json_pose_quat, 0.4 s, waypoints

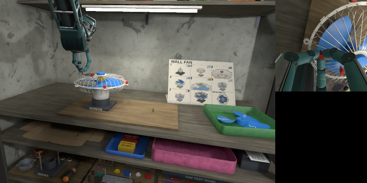R 282 461 210, 6 -8 -100, 55 -83 10, 8, tips 0 -12 151, 10 6 151, -11 6 151. Base. Camera 13 -514 370, 53 81 -27, 84 -54 5
{"arm": {"position": [0.282, 0.461, 0.210], "rotation": [0.046, 0.956, 0.289, 0.015], "gripper": 0.008, "thumb": [0.000, -0.012, 0.151], "index": [0.010, 0.006, 0.151], "middle": [-0.011, 0.006, 0.151]}, "base": [0.000, 0.000, 0.000]}

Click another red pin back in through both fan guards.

{"arm": {"position": [0.257, 0.484, 0.201], "rotation": [0.022, 0.922, 0.387, -0.001], "gripper": 0.029, "thumb": [0.000, 0.015, 0.132], "index": [-0.023, -0.013, 0.121], "middle": [0.023, -0.013, 0.121]}}
